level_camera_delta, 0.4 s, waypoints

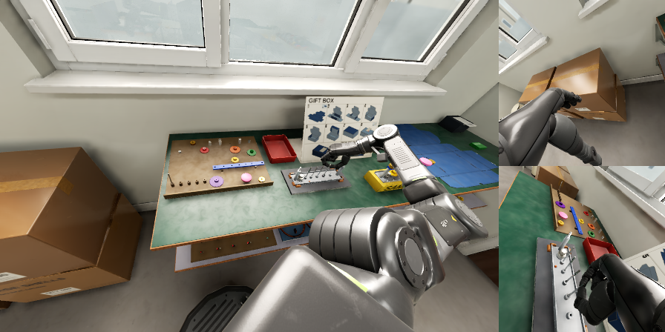R 387 487 480, -11 99 -3, -93 -9 36, 0, tips 18 39 105, 19 52 108, 7 44 63, -10 42 56, -22 42 51. L -447 310 16, 0 100 0, 71 0 -70, 96, tips 15 12 123, 21 -106 124, 4 -106 125, -13 -107 122, -28 -104 102. Base. Head -46 41. Camera 559, 8 73 68, 99 -10 0

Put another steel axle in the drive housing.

R501505499500500500500t502514492i503487491m500500500r500500501l500500500 L500500500500500500500 B500500500
